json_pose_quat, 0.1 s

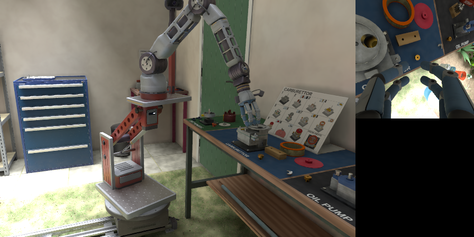R 819 139 154, 44 -6 -90, 74 -54 40, 24, tips 18 -20 147, 18 20 147, -18 20 147, -18 -20 147. Base. Camera 1515 -885 473, -75 62 -25, 63 77 1
{"arm": {"position": [0.819, 0.139, 0.154], "rotation": [0.137, 0.857, 0.462, 0.183], "gripper": 0.024, "thumb": [0.018, -0.020, 0.147], "index": [0.018, 0.020, 0.147], "middle": [-0.018, 0.020, 0.147], "ring": [-0.018, -0.020, 0.147]}, "base": [0.000, 0.000, 0.000]}

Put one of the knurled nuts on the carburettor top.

{"arm": {"position": [0.828, 0.123, 0.151], "rotation": [0.166, 0.878, 0.430, 0.129], "gripper": 0.025, "thumb": [0.018, -0.021, 0.147]}}
